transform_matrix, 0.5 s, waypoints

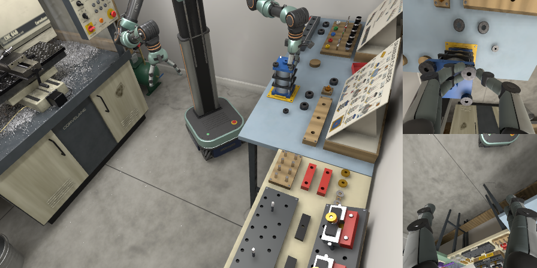R 438 -362 1097, 12 2 -99, 0 100 2, 126, tips 0 -75 146, 12 74 147, -12 74 147. L 654 204 1048, 0 0 -100, 61 -79 0, 19, tips 0 19 145, 12 -16 146, -12 -18 146. Base. Camera 1538 -546 1866, -65 18 -74, 41 90 -15
right matrix: -0.993 -0.003 0.115 0.438 0.000 1.000 0.024 -0.362 -0.116 0.024 -0.993 1.097; gripper: 0.126; thumb: 0.000 -0.075 0.146; index: 0.012 0.074 0.147; middle: -0.012 0.074 0.147
left matrix: 0.789 0.615 -0.004 0.654 0.615 -0.789 0.002 0.204 -0.002 -0.004 -1.000 1.048; gripper: 0.019; thumb: 0.000 0.019 0.145; index: 0.012 -0.016 0.146; middle: -0.012 -0.018 0.146
base: 0.000 0.000 0.000

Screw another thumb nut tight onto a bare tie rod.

right matrix: -0.993 -0.003 0.116 0.438 0.000 1.000 0.023 -0.362 -0.117 0.023 -0.993 1.097
left matrix: 0.894 -0.449 -0.004 0.651 -0.449 -0.894 0.004 0.204 -0.005 -0.002 -1.000 1.048; gripper: 0.003; thumb: 0.000 0.000 0.137; index: 0.012 -0.005 0.142; middle: -0.012 -0.003 0.141
